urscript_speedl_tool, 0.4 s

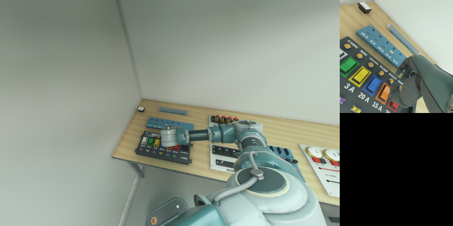R -11 648 355, 0 100 0, 9 0 100, 14, tips 18 27 112, 17 69 116, 6 43 81, -10 40 66, -22 39 59. Base. Camera 751, 0 75 66, 100 0 0

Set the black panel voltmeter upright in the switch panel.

speedl(in_tool([0.000, 0.000, 0.000, 0.00, 0.00, 0.00]), a=5)
rq_move(0)
set_thumb([-0.006, -0.069, 0.009])
set_index([0.016, 0.060, 0.007])
set_middle([0.004, 0.138, 0.074])
set_ring([0.000, 0.000, 0.000])
set_little([0.000, 0.000, 0.000])
set_base([0.000, 0.000, 0.000])
